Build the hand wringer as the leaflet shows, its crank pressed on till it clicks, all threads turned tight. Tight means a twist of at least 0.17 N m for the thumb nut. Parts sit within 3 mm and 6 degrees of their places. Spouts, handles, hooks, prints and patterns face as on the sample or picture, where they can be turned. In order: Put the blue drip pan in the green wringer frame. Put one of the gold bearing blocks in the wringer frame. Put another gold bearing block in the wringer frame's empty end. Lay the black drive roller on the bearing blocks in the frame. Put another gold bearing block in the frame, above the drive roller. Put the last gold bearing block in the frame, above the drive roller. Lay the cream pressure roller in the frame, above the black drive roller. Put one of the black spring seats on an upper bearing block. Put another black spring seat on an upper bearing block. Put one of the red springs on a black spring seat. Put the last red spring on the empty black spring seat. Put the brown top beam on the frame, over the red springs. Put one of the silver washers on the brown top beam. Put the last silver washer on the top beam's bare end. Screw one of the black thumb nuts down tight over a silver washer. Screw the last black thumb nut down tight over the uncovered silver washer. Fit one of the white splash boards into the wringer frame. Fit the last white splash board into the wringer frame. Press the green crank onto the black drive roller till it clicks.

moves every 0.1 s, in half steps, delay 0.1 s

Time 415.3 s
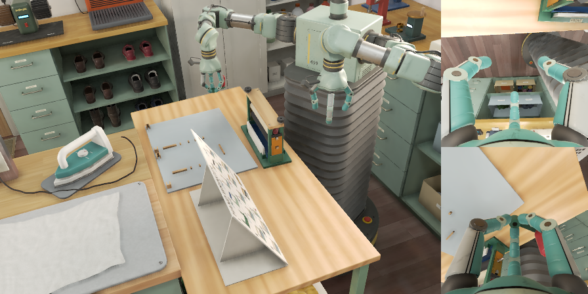C536 R473714654500600500583500556014t500485646i513508646m487508646e486660726 L565681533500600500433500574089t500553647i545474647m455474647e622641503

B504513420
B504512425
B503511431
R502498499 B502509438
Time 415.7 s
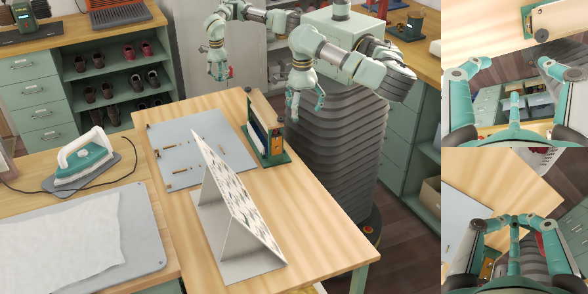C536 R482714677500600500593500536014t500485646i513508646m487508646e509660745 L544681539500600500451500587089t500553647i545474647m455474647e594641497

B502508446
B502507455
B502506463
B501504473
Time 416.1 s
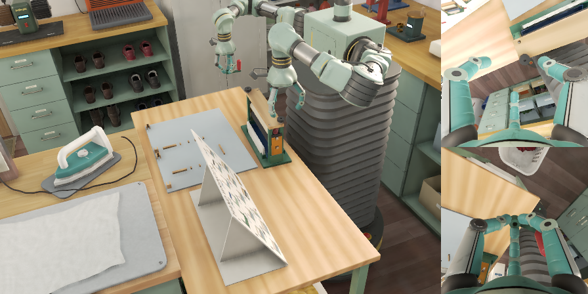C536 R490714692500600500598500522014t500485646i513508646m487508646e525660754 L532681546500600500464500593089t500553647i545474647m455474647e576641497

B501503483
B500502493
hold
Ri483492490m516490490
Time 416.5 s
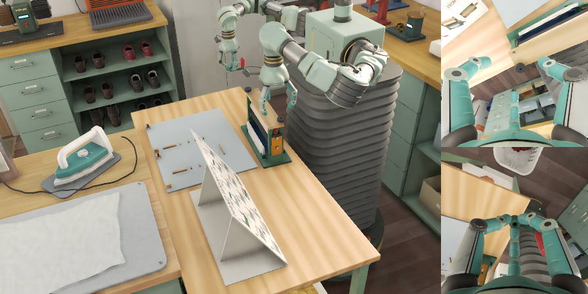C536 R493715695500600500598500518014t500485646i513508646m487508646e530660755 L528681548500600500468500595089t500553647i545474647m455474647e572641497

hold
hold
hold
R502486499 L503500497502494501500
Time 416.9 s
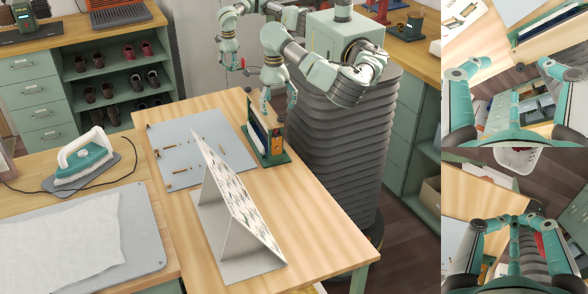C536 R493714695500600500598500518014t500485646i513508646m487507646e529660755 L528681548500600500468500595089t500553647i545474647m455474647e573641497

R502474499 L505502495504486501500
R504460493494492498500 L507504491508476502500
R506456485486484498500 L508506488512470501500
R510466472476476495500 L507508483514464502500
